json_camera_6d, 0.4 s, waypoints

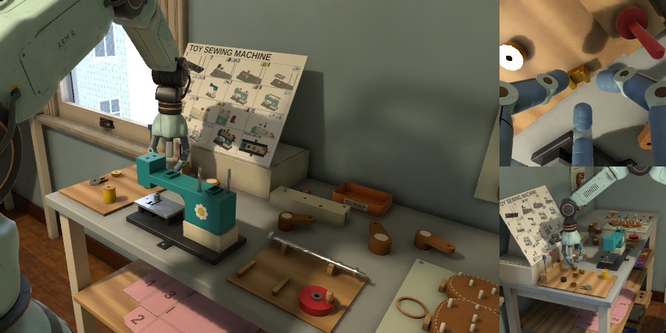R -213 4 1023, -8 94 33, 94 18 -29, 28, tips 0 -22 147, 19 11 146, -19 11 146. Base. Camera 435, 5 -93 -37
{"arm": {"position": [-0.213, 0.004, 1.023], "rotation": [0.335, -0.284, 0.899, 0.939, 0.178, -0.294], "gripper": 0.028, "thumb": [0.000, -0.022, 0.147], "index": [0.019, 0.011, 0.146], "middle": [-0.019, 0.011, 0.146]}, "base": [0.000, 0.000, 0.000]}

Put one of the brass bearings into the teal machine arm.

{"arm": {"position": [-0.225, -0.002, 1.010], "rotation": [0.089, -0.338, 0.937, 0.994, 0.087, -0.063], "gripper": 0.037, "thumb": [0.000, -0.026, 0.147], "index": [0.023, 0.013, 0.146], "middle": [-0.023, 0.013, 0.146]}, "base": [0.000, 0.000, 0.000]}
